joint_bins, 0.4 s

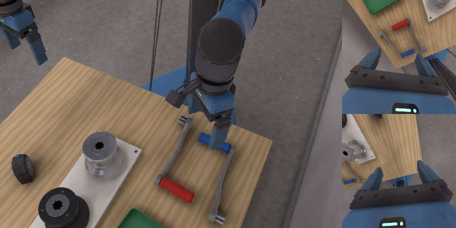R joints -3 27 88 1 -110 -172, 595 -188 260, 6 3 -100, -8 -100 -3, 94. L joints 11 21 96 0 -110 133, 565 307 261, 12 2 -99, -59 -81 -8, 94. Torso joints 832. Base. Camera 928 436 862, -48 -29 -83, -51 86 0

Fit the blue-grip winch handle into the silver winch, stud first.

128 128 128 128 128 128 255 128 128 129 128 128 128 255 128 154 111 128
